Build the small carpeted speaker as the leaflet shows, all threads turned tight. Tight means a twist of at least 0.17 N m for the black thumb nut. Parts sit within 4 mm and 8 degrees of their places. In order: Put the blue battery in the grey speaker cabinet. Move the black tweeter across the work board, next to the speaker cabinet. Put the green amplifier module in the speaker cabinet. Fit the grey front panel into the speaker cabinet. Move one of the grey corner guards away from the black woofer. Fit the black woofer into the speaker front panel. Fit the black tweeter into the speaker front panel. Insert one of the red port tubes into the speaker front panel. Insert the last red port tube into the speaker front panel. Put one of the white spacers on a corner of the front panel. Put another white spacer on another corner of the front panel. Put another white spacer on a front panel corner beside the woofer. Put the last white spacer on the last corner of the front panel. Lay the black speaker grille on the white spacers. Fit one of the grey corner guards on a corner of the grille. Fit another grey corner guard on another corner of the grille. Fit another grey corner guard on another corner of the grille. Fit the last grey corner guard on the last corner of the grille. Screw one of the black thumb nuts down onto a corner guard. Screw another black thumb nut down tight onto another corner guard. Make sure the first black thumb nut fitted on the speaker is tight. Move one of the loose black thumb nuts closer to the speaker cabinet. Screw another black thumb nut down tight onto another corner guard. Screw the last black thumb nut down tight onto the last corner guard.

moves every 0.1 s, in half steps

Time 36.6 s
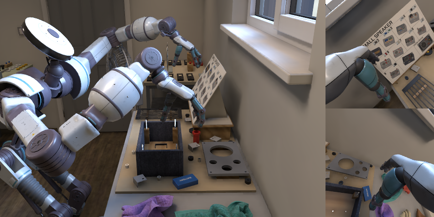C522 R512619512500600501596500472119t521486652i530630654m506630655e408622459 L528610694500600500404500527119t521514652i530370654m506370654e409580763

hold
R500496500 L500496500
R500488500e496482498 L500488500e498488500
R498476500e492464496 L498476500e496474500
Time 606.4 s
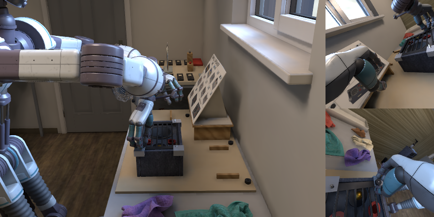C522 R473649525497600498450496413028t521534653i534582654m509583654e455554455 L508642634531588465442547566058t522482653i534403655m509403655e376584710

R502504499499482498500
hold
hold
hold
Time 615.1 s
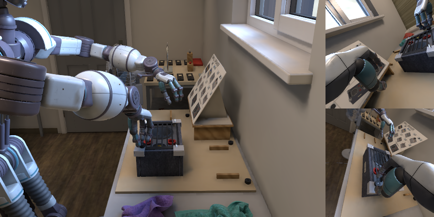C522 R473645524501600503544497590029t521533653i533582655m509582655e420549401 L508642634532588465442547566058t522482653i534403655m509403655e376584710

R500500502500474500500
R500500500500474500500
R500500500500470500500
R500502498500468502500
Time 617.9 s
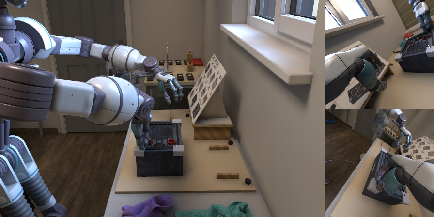C522 R472648524500600503514497599010t517542652i534570654m506576654e423554404 L508641634532588465442547566058t522482653i534403655m509403655e376584710

R501500502500542500500
R502500500502536500500e496466499
R502500500500530498500t512541481i497482492
R502500500500526498500
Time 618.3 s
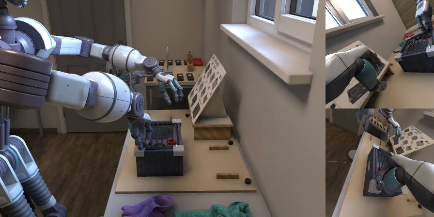C522 R472649524501600503537497593010t517542652i534570654m506576654e422547403 L508642634532588465442547566058t522482653i534403655m509403655e376584710

R502500500500522500500
R502500500500514500500
R502500500500508500500
hold
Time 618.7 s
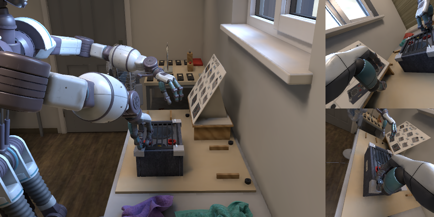C522 R472649524501600503545496589010t517542652i535569653m506576654e421548403 L508642634532588465442547566058t522482653i534403655m509403655e376584710

hold
hold
R502500500500510500500
R502500500498520500500t513541481m501477489e495514495
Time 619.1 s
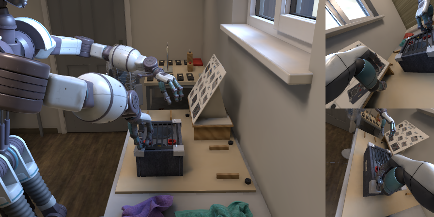C522 R472649524501600503549497587010t517542652i535569653m506576654e421549402 L508642634532588465442547566058t522482653i534403655m509403655e376584710

R500500500498530500500
R502500500500534500500
R500500500500536500500
R500500500500534500500
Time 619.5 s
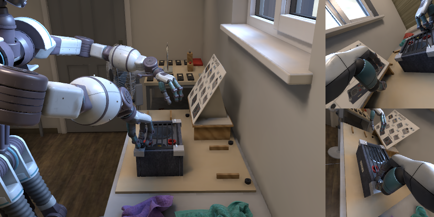C522 R472649524502600502567497574009t523543653i535567653m510578655e419555401 L508642634532588465442547566058t522482653i534403655m509403655e376584710

R502500499500524498500t508539481m497474486
R503500497500512500500e500504500
R505500495500506500500i496488494
Rt506537482i495485493m506481490
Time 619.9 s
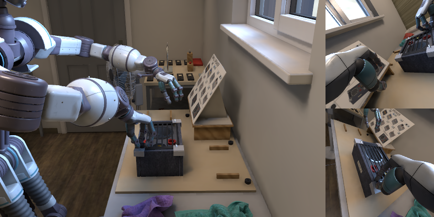C522 R472649524502600503573497568004t524545652i534567653m501572652e419558400 L508642634532588465442547566058t522482653i534403655m509403655e376584710

hold
hold
R506500500500518500500t505536482
R506500500500536500500
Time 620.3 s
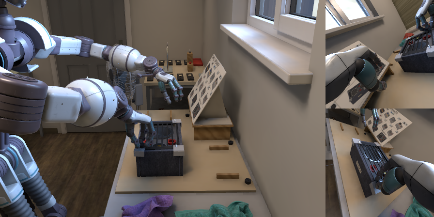C522 R472649524503600503578496562006t523546652i534568653m504575654e419559400 L508642634532588465442547566058t522482653i534403655m509403655e376584710

R506500500500544500500e516526512
R508500500498544500500t505536483
R509500498498532500500
R509500496500518500500t508536483i497487494m503475488
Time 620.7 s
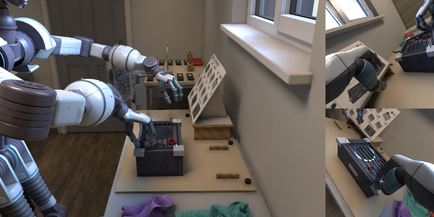C522 R471649525504600501591496541006t518545652i533565652m504578654e422564403 L508642634532588465442547566058t522482653i534403655m509403655e375584710

Rt510536483m503473487
Ri497489495m503472486
R509500496
hold
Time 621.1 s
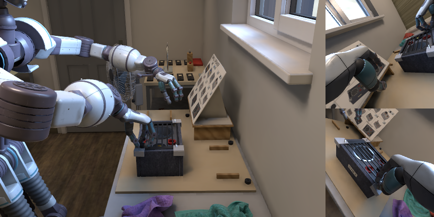C522 R471649525504600502592496540004t519545652i533562651m503577654e422565403 L508642634532588465442547566058t522482653i534403655m509403655e376584710

Rt507528489i498495498m504477489
Rt502510497i500498499m502493497
Rt501500500i500501500m499500500
R507500496498502501500t500500499m499500500
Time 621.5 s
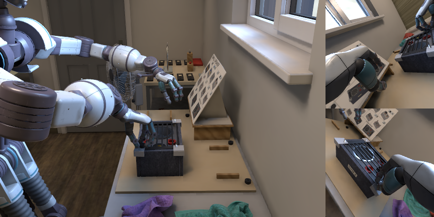C522 R472649525503600502592496539006t518543652i533561651m503578654e422565403 L508642634532588465442547566058t522482653i534403655m509403655e376584710

Rt500500499i500503501m499500500
Ri500503501m500501500
Rt501499500i501506501m499503500
Rt502493500i502516502m501508499
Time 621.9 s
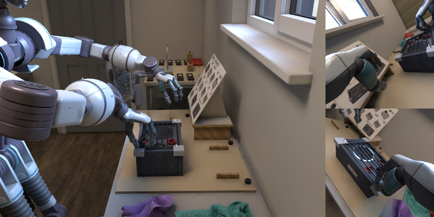C522 R472649525503600502592497539009t518541652i533561650m503580655e423565403 L508642634532588465442547566058t522482653i534403655m509403655e376584710

Rt503488501i503522503m503512499
Rt502489501i501530504m503509500
Rt501494501i500530504m504504501
Ri499510502m503499501
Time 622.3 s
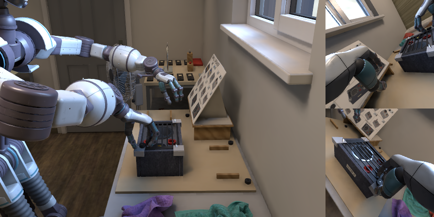C522 R473649524503600501592497539042t521530653i534594654m507591655e422564403 L508642634531588465442547566058t522482653i534403655m509403655e376584710

Ri499497501m503498500
Ri500492500m501497499
R498498501i500494500m501497500
R500494500
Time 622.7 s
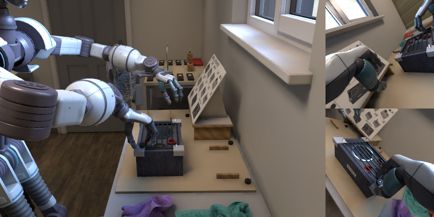C522 R472648524503600501592497539037t521529653i534587655m509587654e423564403 L508642634532588465442547566058t522482653i534403655m509403655e376584710

R502490500
R500480500
R500468500
R500460500e497474497
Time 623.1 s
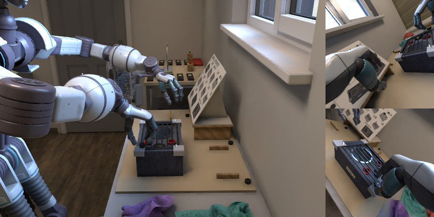C522 R473643524503600501592497539036t521529653i534586655m509586655e422562403 L508642634532588465442547566058t522482653i534403655m509403655e376584710

R500464500e496474499
R500476500e498482500
R500488500
hold
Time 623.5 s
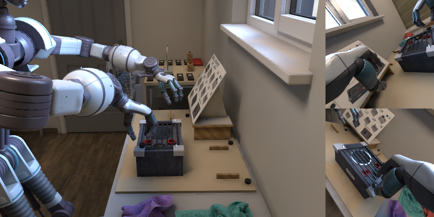C522 R472639524503600501592497539036t521529653i534586655m509586655e422558402 L508642634531588465442547566058t522482653i534403655m509403655e376584710

hold
hold
R500500500
B501500500
B509501500
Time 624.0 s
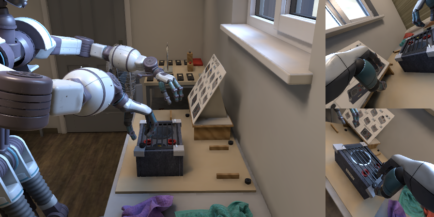C522 R472639524503600501592497539036t521529653i534586655m509586655e422558402 L508642634532588465442547566058t522482653i534403655m509403655e376584710

B522503500
B532505500
B531505500
B520503500
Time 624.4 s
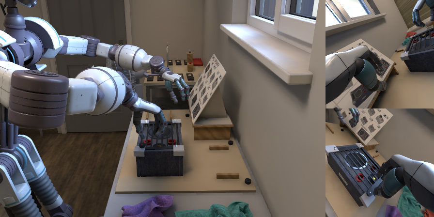C522 R484639526503600501592497539036t521529653i534586655m509586655e432558404 L519642635532588465442547566058t522482653i534403655m509403655e386584712

hold
hold
hold
hold
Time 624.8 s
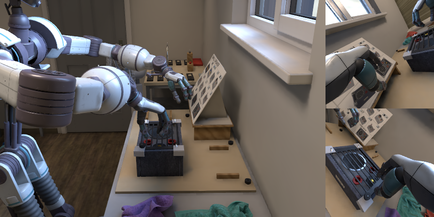C522 R484638526503600501592496539036t521530653i534586655m509586655e434558404 L519641635532588465442547566058t522482653i534403655m509403655e388584712

hold
hold
hold
hold
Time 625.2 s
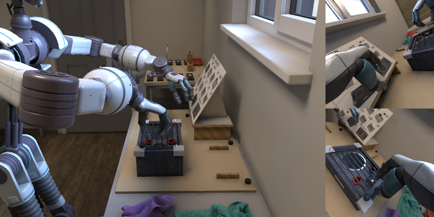C522 R486639526502600501592497539036t521530653i534586655m509586655e434558404 L521643636531588465442547566058t522482653i534403655m509403655e388584712

hold
hold
R532494494500496500500
R565488485500492500500
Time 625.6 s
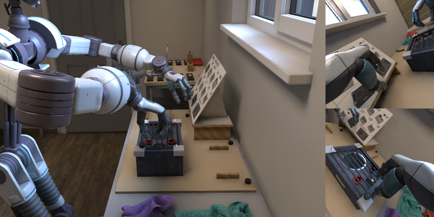C522 R487638525503600501592497540036t521530653i534586655m509586655e434558404 L520642635532588465442547566058t522482653i534403655m509403655e388584712

R593482476500488500500e497476497
R604482470500484500500e501472502
R613484468500480498500e506474508
R615490469502478499500e513480514
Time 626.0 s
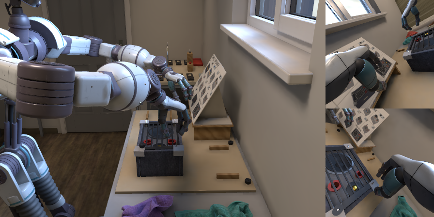C522 R508635520503600501586497550036t521530653i534586655m509586655e435553405 L520642635532588465442547566058t522482653i534403655m509403655e388584712

R617498467502476500500
R617506467500476500500 L502500500
R617512469500474498500
R614524471501474496500
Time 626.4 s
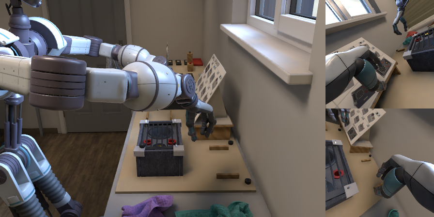C522 R533635513502600502576497565036t521530653i534586655m509586655e441552411 L521642636532588465442547566058t522482653i534403655m509403655e388584712

R611538470501474496500
R607548469500474498500
R600562471500476498500e543576558
R593572476500478498500e543580566
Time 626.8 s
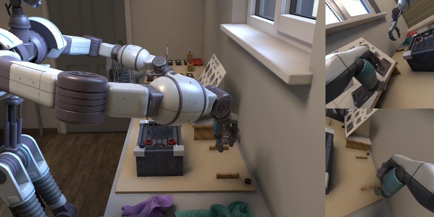C522 R556645507502600504563496578036t521530653i534586655m509586655e450565421 L520642635532588465442547566058t522482653i534403655m509403655e388584712

R583578480500480498500e542580572
R570584482499482498500e539578576
R551568486499488498500e527560564
R533548492499494498500e517538549
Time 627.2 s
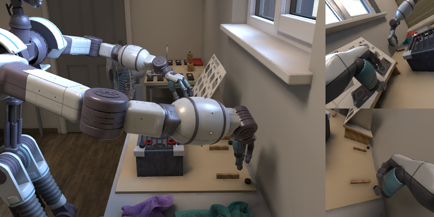C522 R571661503502600505552495585036t521530653i534586655m509586655e458581437 L521642636532588465442547566058t522482653i534403655m509403655e388584712

R516526496
R502516499499498498500
R500504498
hold
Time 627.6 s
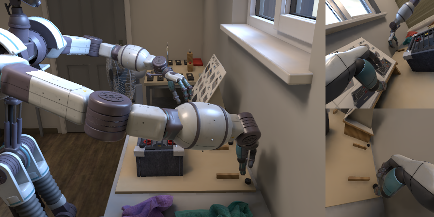C522 R573664503503600505551494586036t521530653i534586655m509586655e459584440 L520642635532588465442547566058t522482653i534403655m509403655e388584712

hold
hold
R505518503498488493500
R513536505493478488500
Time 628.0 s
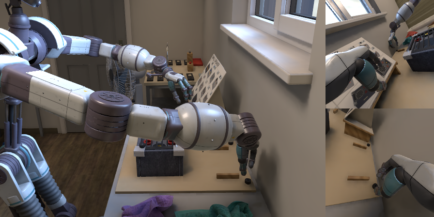C522 R574665502505600504548494587036t521530653i534586655m509586655e459585441 L521642635532588465442547566058t522482653i534403655m509403655e388584712

R513554505493480488500
R513554505496488491500
R508550502499494496500
R504542501
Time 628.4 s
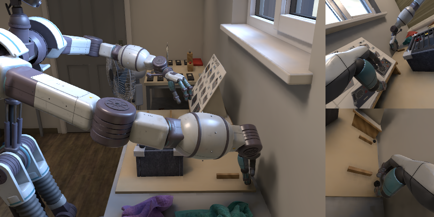C522 R576677503511599502538494592036t521530653i534586655m509586655e460593449 L521642636532588465442547566058t522482653i534403655m509403655e388584712

R502524499
hold
hold
hold
